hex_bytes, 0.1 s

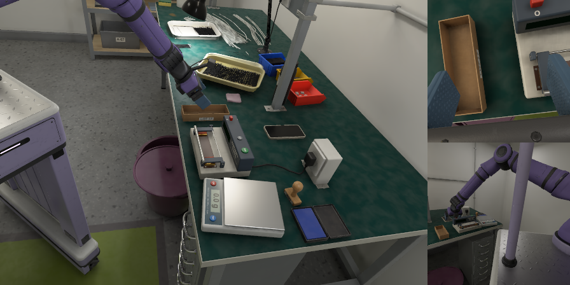R 32 548 866, 65 75 13, 20 0 -98, 94. Camera 1453, 9 66 75, 99 -13 0

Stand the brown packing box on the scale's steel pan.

7CC6F183F80080080000D
